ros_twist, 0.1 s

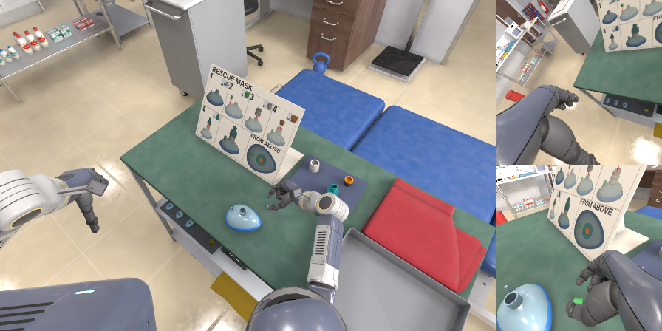R 531 -278 47, 9 70 -71, 99 -13 0, 18, tips 15 23 124, 15 69 126, 6 44 74, -10 40 66, -21 39 60. L 431 144 331, 0 0 -100, -100 0 0, 96, tips 15 12 123, 21 -106 124, 4 -106 125, -13 -107 122, -28 -104 102. Base. Camera 42 -163 888, 61 -6 -79, -16 -99 -5

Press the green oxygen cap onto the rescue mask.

right_twist: {linear: {x: -0.002, y: 0.001, z: -0.069}, angular: {x: 0.00, y: 0.00, z: 0.00}}
right_gripper: {position: 0.017}
right_thumb: {thumb_x: 0.000, thumb_y: 0.000, thumb_z: 0.000}
right_index: {index_x: 0.000, index_y: 0.000, index_z: 0.000}
right_middle: {middle_x: 0.000, middle_y: 0.000, middle_z: 0.000}
right_ring: {ring_x: 0.000, ring_y: 0.000, ring_z: 0.000}
right_little: {little_x: 0.000, little_y: 0.000, little_z: 0.000}
left_twist: {linear: {x: 0.000, y: 0.000, z: 0.000}, angular: {x: 0.00, y: 0.00, z: 0.00}}
left_gripper: {position: 0.096}
left_thumb: {thumb_x: 0.000, thumb_y: 0.000, thumb_z: 0.000}
left_index: {index_x: 0.000, index_y: 0.000, index_z: 0.000}
left_middle: {middle_x: 0.000, middle_y: 0.000, middle_z: 0.000}
left_ring: {ring_x: 0.000, ring_y: 0.000, ring_z: 0.000}
left_little: {little_x: 0.000, little_y: 0.000, little_z: 0.000}
cmd_vel: {linear: {x: 0.000, y: 0.000}, angular: {z: 0.00}}
